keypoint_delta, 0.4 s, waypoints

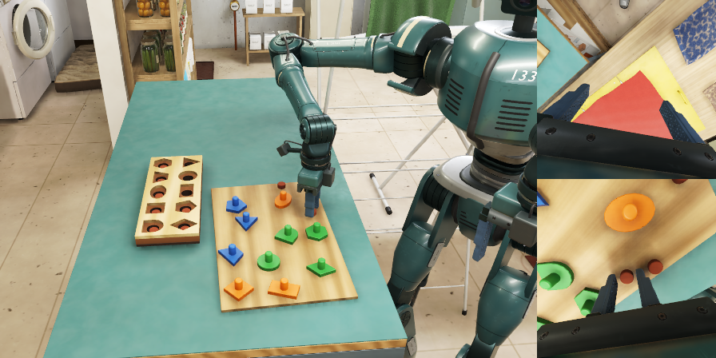R 104 727 1029, -1 100 1, 36 0 93, 30. L 360 516 570, 0 100 0, 69 0 -73, 110. Base. Camera 755, 0 53 85, 100 0 0

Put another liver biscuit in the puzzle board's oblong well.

R501500500499499504497500496 L500500500 B500500500
